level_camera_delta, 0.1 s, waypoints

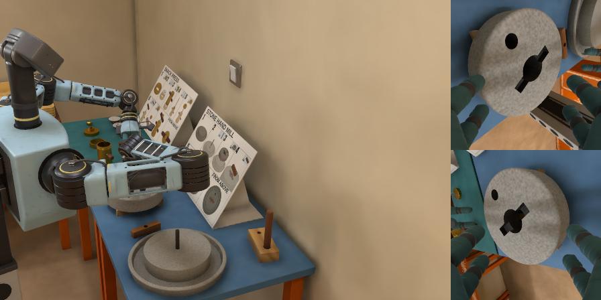R -264 863 1497, -9 80 59, 14 60 -79, 83, tips 19 -50 131, 19 50 131, -19 50 131, -19 -50 131. L -306 875 1666, 14 74 -65, 15 -67 -73, 84, tips 19 50 131, 19 -50 131, -19 -50 131, -19 50 131. Base. Camera 1015, 2 45 89, 100 -3 0

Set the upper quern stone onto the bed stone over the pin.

R491511517508496504501t500499500i500500500m500500500r500500500 L500500500500500500499t500500500i500500500m500500500r500500500 B500500500
